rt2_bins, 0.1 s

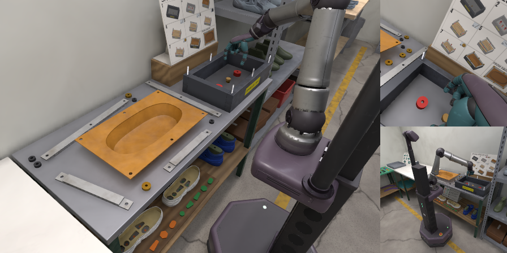R 464 -263 992, -2 20 -98, 100 9 0, 47, tips 15 5 124, 15 89 125, 6 43 74, -10 40 66, -21 40 58. Base. Camera 0 777 1509, 42 -65 -64, -81 -59 7

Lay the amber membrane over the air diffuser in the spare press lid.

0 125 133 134 119 128 125 132 128 128 128 128 128 128 128 128 128 128 128 128 128 128 128 128 128 128
